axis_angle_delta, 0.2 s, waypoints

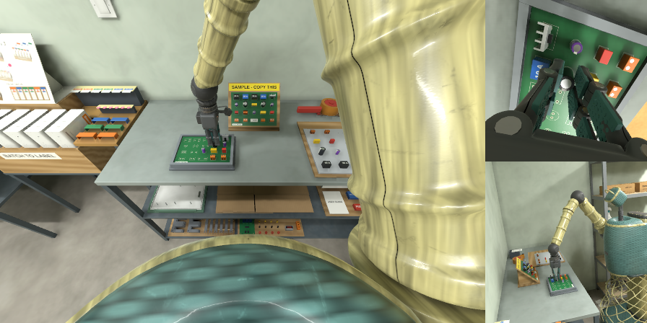R 680 76 63, 0 -1 -100, -100 7 0, 18. Base. Camera 126 -6 553, 65 -5 -76, -7 -100 0

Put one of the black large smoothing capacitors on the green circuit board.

position: 0.0 0.0 0.1; rotation: -0.06 1.00 -0.05 0.2; gripper: 0.0
base: 0.0 0.0 0.0
